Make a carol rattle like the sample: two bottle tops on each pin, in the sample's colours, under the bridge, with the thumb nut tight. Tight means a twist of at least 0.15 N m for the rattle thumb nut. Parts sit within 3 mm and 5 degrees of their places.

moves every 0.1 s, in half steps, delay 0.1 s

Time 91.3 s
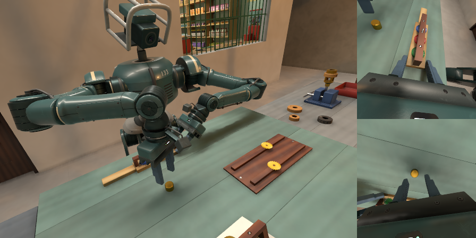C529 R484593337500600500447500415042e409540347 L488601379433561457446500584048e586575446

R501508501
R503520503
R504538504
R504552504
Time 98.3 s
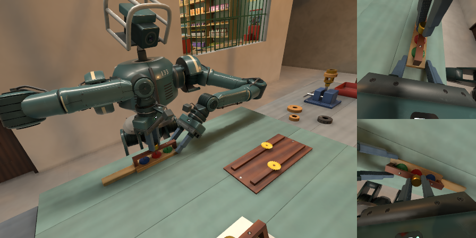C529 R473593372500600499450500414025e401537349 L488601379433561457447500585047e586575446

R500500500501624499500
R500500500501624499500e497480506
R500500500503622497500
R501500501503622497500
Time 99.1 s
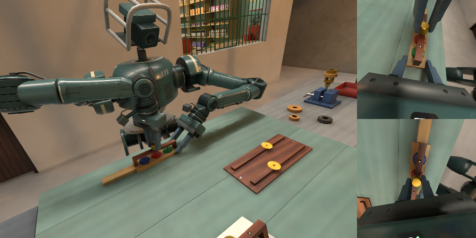C529 R473593372500600500426500567025e401529351 L488601379433561457447501585047e586575446

R500500500501624499500
R500500500501624499500e502474513
R500500500500622500500
R500500500500622500500
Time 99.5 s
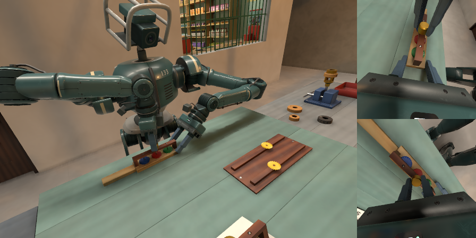C529 R473593372500600500506500600025e401524353 L488601379433561457447500585047e586575446

R500500500500622500500e506472514
R501500501500624500500
R501500501501624499500
R500500503501622499500e506468520
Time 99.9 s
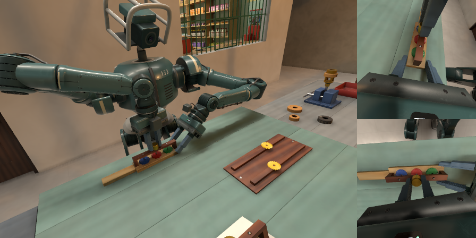C529 R473593372500600500582500558025e402518356 L488601379433561457447500585047e586575446

R500500503501622499500
R500500503501622499500
R501500501501622499500e511464524
R501500501501614499500
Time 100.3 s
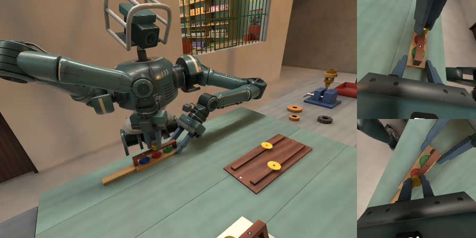C529 R473593372500600500596500472025e403511361 L488601379433561457447501585047e586575446

R501500501501574499500
hold
hold
hold
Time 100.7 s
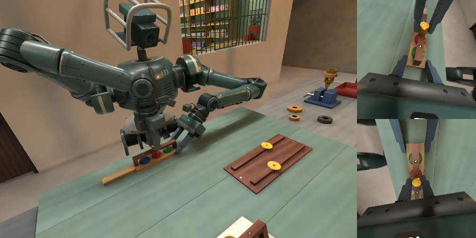C529 R473593372500600500567500426025e404506364 L488601379433561457447501585047e586575446

R500500500500500500510
R500500500500500500508
hold
hold
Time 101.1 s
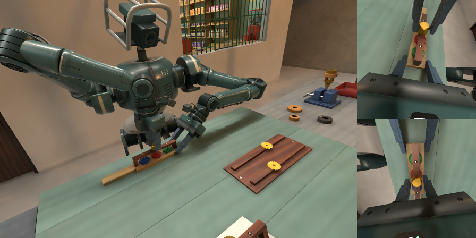C529 R473593372500600500567500426033e405506364 L488601379433561457446500584047e586575446

R500500500500472500500
R500500500500426500500
R500502500500394500500
R500502500499382501500
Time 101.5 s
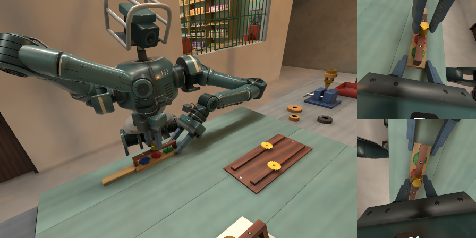C529 R473593372500600500588500453033e404509362 L488601379433561457446500584047e586575446

R500500500499380501500e492528482
R500500500500380500500
R500500500500380500500
R499500499500380500500e494528483
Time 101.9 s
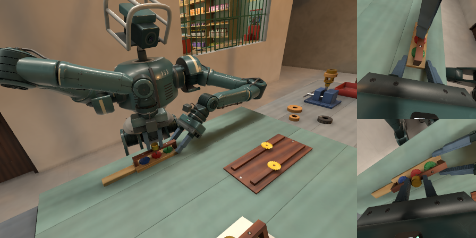C529 R473593372500600500593500537033e402515358 L488601379433561457446500584047e586575446

R500500500499380501500
R500500500497380500500
R500500500500380500500
R499500499500380500500e497522492
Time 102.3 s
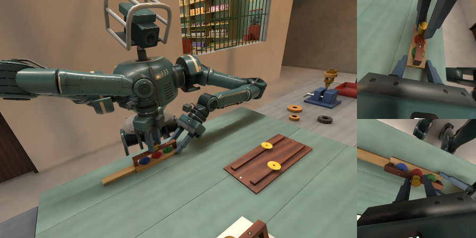C529 R473593372500600500531500595033e401522354 L488601379433561457446500584047e586575446

R500500500499380501500
R500500500499380501500
R500500500500380500500
R500500500500380500500e498520493
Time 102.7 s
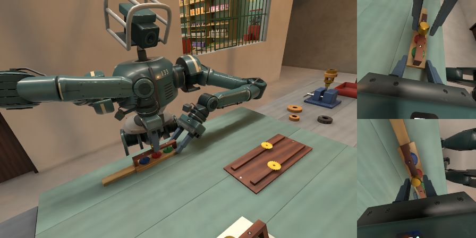C529 R473593372500600500446500584033e401527352 L488601379433561457446500584047e586575446

R500500500499380501500
R500500500499380501500
R500502500500380500500e503520494
R500500500500380500500
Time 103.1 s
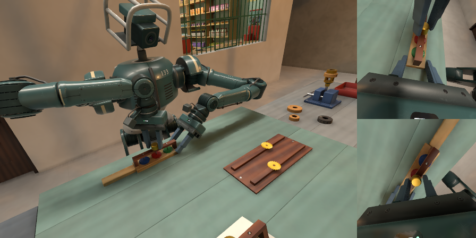C529 R473593372500600500401500513033e401532350 L488601379433561457446500584047e586575446

R500500500499380501500
R500500500499380501500e503518494
R500500500499380501500
R500500500499380501500
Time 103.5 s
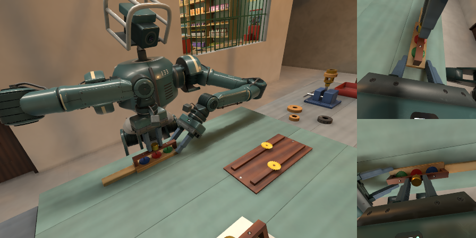C529 R473593372500600500426500432033e401536349 L488601379433561457446500584047e586575446

R500500500499406501500e500510497
R500500500500454500500
R500500500500488500500
hold
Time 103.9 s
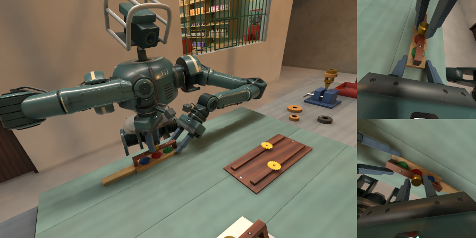C529 R473593372500600500471500404033e401538348 L488601379433561457446500584047e586575446

hold
R500500500500500500482
hold
hold
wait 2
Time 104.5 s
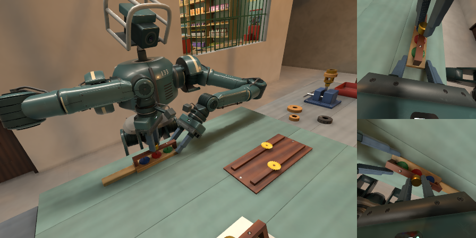C529 R473593372500600500472500404025e401538348 L488601379433561457446500584047e586575446

hold
R500500500500526500500
R500500500500574500500
R500500500501610499500
R500500500501622499500e497480506
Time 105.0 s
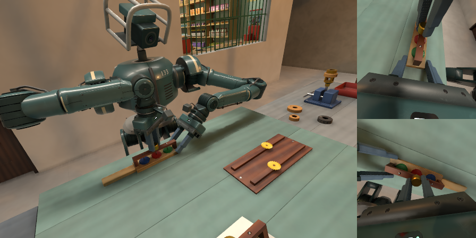C529 R473593372500600500450500414025e401537349 L488601379433561457446500584047e586575446

R500500500501622499500
R500500500501622499500
R500500500501622499500e499478507
R500500500501622499500
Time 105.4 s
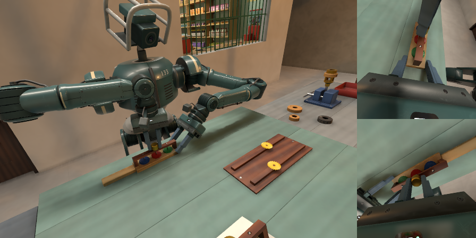C529 R473593372500600500401500484025e401534350 L488601379433561457446500584047e586575446

R500500500501622499500
R500500500501624499500e497478509
R500500500500624497500
R500500500499622499500
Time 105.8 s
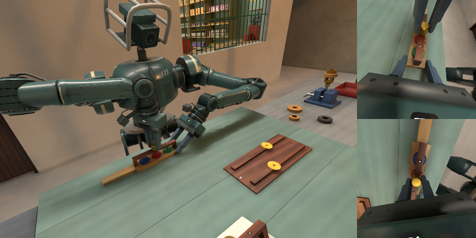C529 R473593372500600500426500567025e401529351 L488601379433561457446500584047e586575446

R500500500501622499500e500474511
R500500500501622499500
R499500501500622500500
R499500501500622500500
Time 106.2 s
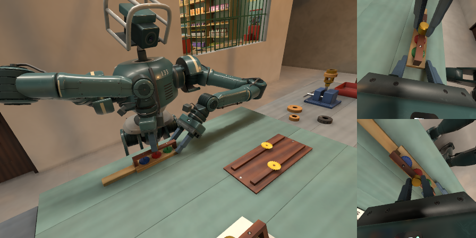C529 R473593371500600500506500600025e401524353 L488601379433561457446500584047e586575446

R500500503500624500500e506470514
R501500501501624499500
R501500501501622499500e505468518
R501500501501622499500
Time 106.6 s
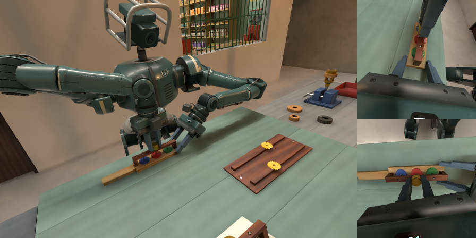C529 R473593372500600500582500558025e401518356 L488601379433561457447500585047e586575446

R501500501501622499500
R501500501501622499500
R501500501501622499500e508464524
R501500501501624499500
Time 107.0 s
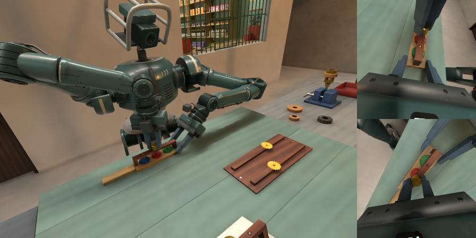C529 R473593371500600500596500473025e403512360 L488601379433561457447500585047e586575446

R501500501501596499500
R501500501501548499500
hold
hold
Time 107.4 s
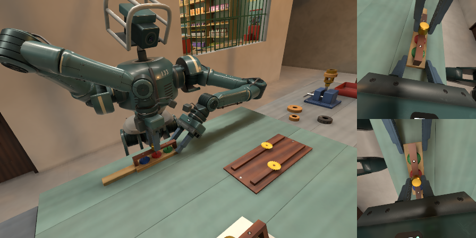C529 R473593371500600500560500420025e405506364 L488601379433561457447500585047e586575446

R501500501500500500510
R501500501500500500508
hold
hold
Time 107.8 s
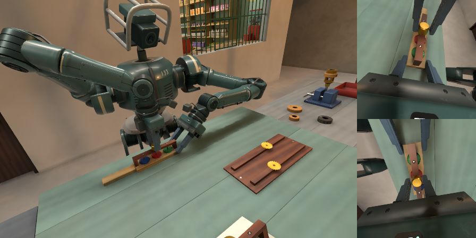C529 R473593372500600500559500419034e405506364 L488601379433561457446500584047e586575446

R500500500500490500500
R500500500500450500500
R500500500500406500500
R499500499500382500500e487532476
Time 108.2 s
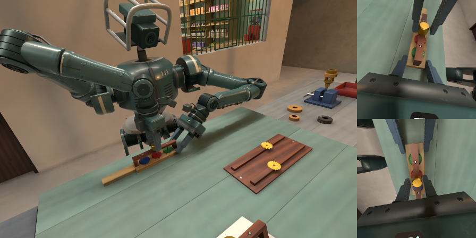C529 R473593372500600500570500429033e404507363 L488601379433561457446500584047e586575446

R499500499500378500500
R500500500499378499500
R500502500499378499500
R500500500499378501500e497526483
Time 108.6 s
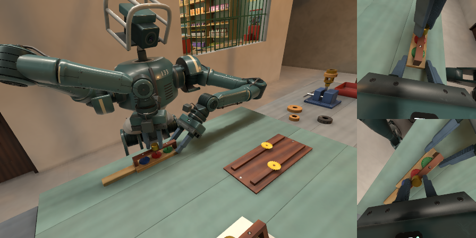C529 R473593372500600500600500508033e402515358 L488601379433561457446500584047e586575446

R500500500499378501500
R500500500499378501500
R499502499499378501500e495526487
R500500500500378500500
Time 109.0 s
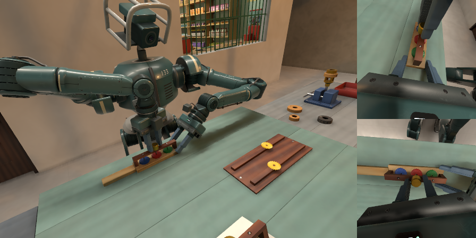C529 R473593372500600500557500582033e401521354 L488601379433561457446500584047e586575446

R500500500500376500500
R500500500499376501500e498522490
R500500500499378501500
R500500500500378500500
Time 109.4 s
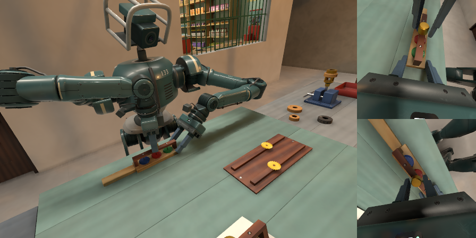C529 R473593372500600500471500596033e401526352 L488601379433561457446500584047e586575446

R500500497500378500500e498520493
R500500500499378501500
R501500501499378501500
R500502500499378501500e501520493
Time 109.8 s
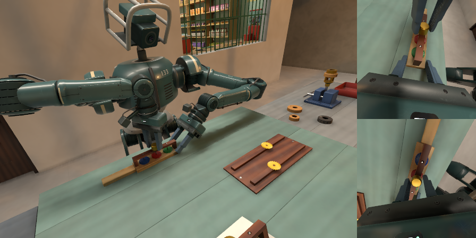C529 R473593372500600500407500538033e401531350 L488601379433561457446500584047e586575446

R499500499499378501500
R500500500500378500500
R500500500500378500500e501520496
R500500500499378501500
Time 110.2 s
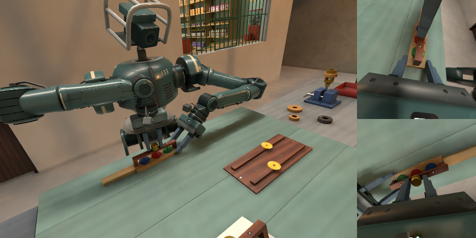C529 R473593372500600500412500452033e401536349 L488601379433561457446500584047e586575446

R500500500499384501500
R500502500499426501500e500508497
R500500500500472500500
hold
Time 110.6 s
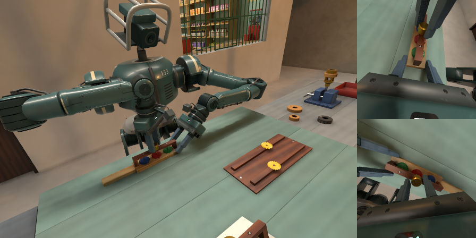C529 R473593372500600500469500405033e401539348 L488601379433561457446500584047e586575446

hold
R500500500500502500482
hold
hold
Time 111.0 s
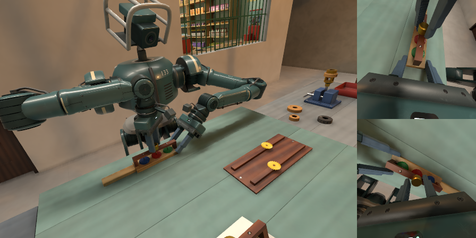C529 R473593372500600500471500404031e401539348 L488601379433561457446500584047e586575446

hold
R500500500500508500500
R500500500500548500500
R500500500500594500500
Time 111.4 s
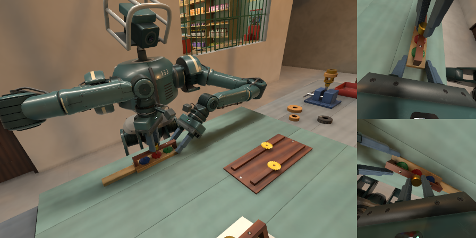C529 R473593372500600500469500405025e401539348 L488601379433561457446500584047e586575446

R500500500500618500500e500478506
R500500500501622499500
R500500500501622499500
R500500500501622499500e499478507
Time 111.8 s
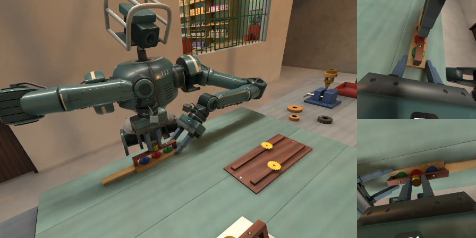C529 R473593372500600500412500453025e401535349 L488601379433561457446500584047e586575446

R500500500501624499500
R500500500501624499500
R500500500501622499500
R500500500501622499500e499476510
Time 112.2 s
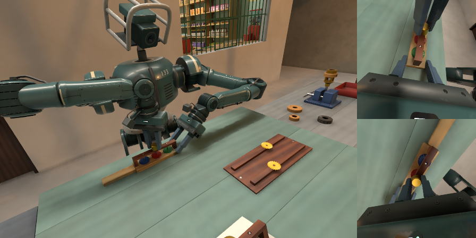C529 R473593372500600500408500540025e401531350 L488601379433561457446500584047e586575446

R500500500500622497500
R500500500500622500500
R499500501500622500500e502474510
R499500501500624500500
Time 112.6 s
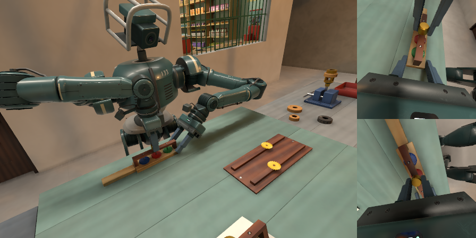C529 R473593372500600500473500596025e401527352 L488601379433561457446500584047e586575446

R499500501500622500500
R500500500501622499500e503472514
R501500501501622499500
R501500501501624499500
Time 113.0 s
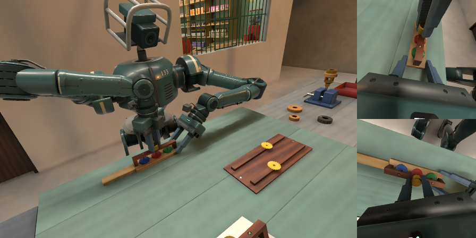C529 R473594372500600500558500581025e401521355 L488601379433561458447500585047e586575446

R501500501501624499500
R501500501501622499500e506468520
R501500501501622499500
R501500501501622499500
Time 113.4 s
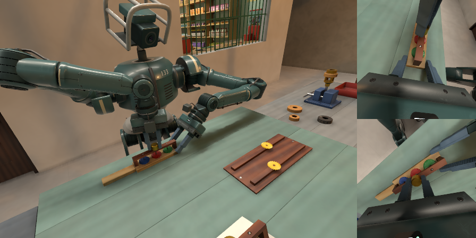C529 R473594371500600500600500506025e402515358 L488601379433561457447500585047e586575446

R501500501501622499500
R501500501501614499500
R501500501501574499500e508474518
hold
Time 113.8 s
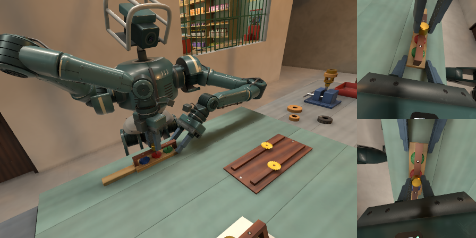C529 R473594371500600500569500427025e404508363 L488601379433561457447500585047e586575446

R501500501500504500500
hold
hold
R501500501500500500510
R501500501500500500508
